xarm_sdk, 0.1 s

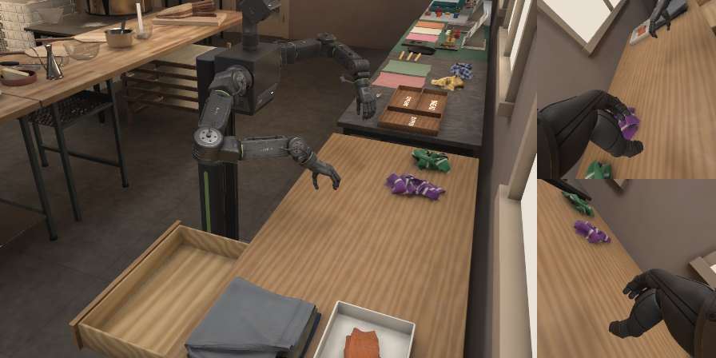R 473 -253 982, 13 5 -99, 90 41 14, 49, tips 13 9 104, 18 70 105, 3 70 105, -10 70 102, -23 72 92. L 475 214 1082, 0 0 -100, -65 76 0, 44, tips 13 -11 105, 18 -68 106, 3 -68 106, -11 -68 102, -23 -70 92. Base. Camera 867 -1675 1836, -35 80 -49, 91 40 1
right.set_servo_cartesian([473.2, -253.4, 981.8, 172.2, 0.1, 114.6])
right.set_gripper_position(512)
right.move_thumb(12.6, 8.7, 104.4)
right.move_index(17.8, 69.9, 105.3)
right.move_middle(3.4, 69.8, 105.1)
right.move_ring(-10.4, 70.3, 102.1)
right.move_little(-22.9, 71.9, 92.0)
left.set_servo_cartesian([474.8, 213.8, 1081.9, 180.0, -0.2, -139.6])
left.set_gripper_position(469)
left.move_thumb(12.5, -10.8, 104.6)
left.move_index(17.7, -67.6, 105.6)
left.move_middle(3.4, -68.1, 105.5)
left.move_ring(-10.8, -67.7, 102.0)
left.move_little(-23.2, -69.6, 92.0)
base.move(0.0, 0.0, 0.0)

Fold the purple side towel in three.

right.set_servo_cartesian([472.9, -254.0, 981.7, 172.1, 0.1, 114.6])
right.set_gripper_position(507)
right.move_thumb(12.6, 8.8, 104.4)
right.move_index(17.8, 70.0, 105.4)
right.move_middle(2.7, 69.5, 104.7)
right.move_ring(-10.3, 70.6, 101.8)
right.move_little(-23.5, 71.7, 91.3)
left.set_servo_cartesian([474.5, 213.1, 1082.1, 179.9, -0.1, -139.5])
left.set_gripper_position(472)
left.move_thumb(12.6, -10.9, 104.6)
left.move_index(17.8, -67.5, 105.6)
left.move_middle(4.1, -67.5, 104.7)
left.move_ring(-10.8, -67.8, 101.9)
left.move_little(-23.5, -69.5, 92.3)
base.move(32.9, 44.8, -0.1)
